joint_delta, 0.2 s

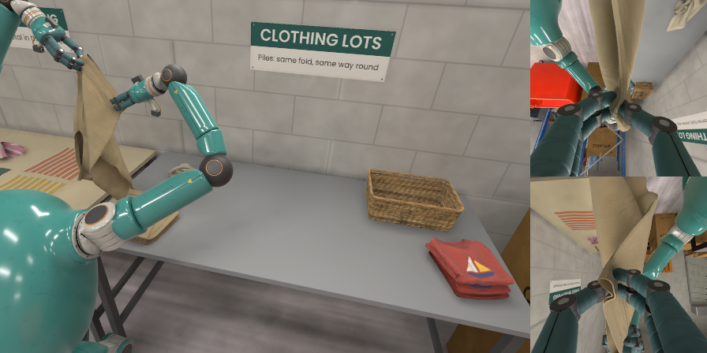R joints 133 87 -50 98 -28 73 65, 395 -103 494, 1 90 -44, -100 1 -1, 0, tips 0 -15 145, 12 1 146, -12 0 146. L joints 166 49 -63 50 -41 101 71, 395 -4 610, 2 -72 -70, 100 1 2, 0, tips 0 5 145, 12 -11 147, -12 -12 146. Torso joints 360. Base. Camera -439 -762 828, 84 17 -52, 22 -97 4

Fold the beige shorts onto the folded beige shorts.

R500500500500500501500500t500527486i500479488m500480488 L501500500498500501500500t500476485i500522489m500520491 B500500500
